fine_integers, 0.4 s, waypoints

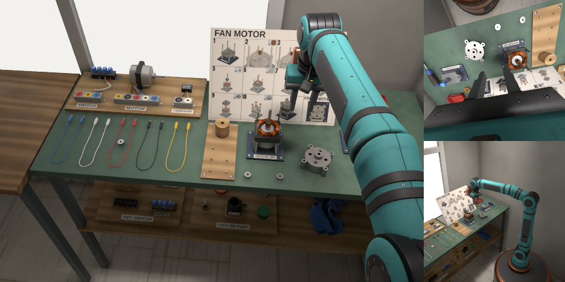R 535 299 208, 0 1 -100, -41 91 1, 38. Camera -212 151 882, 58 33 -75, 49 -87 -1
53523,29868,20779,6544,-30715,-95,3755

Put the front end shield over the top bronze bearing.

53862,21777,8034,6540,-30716,-15,3755
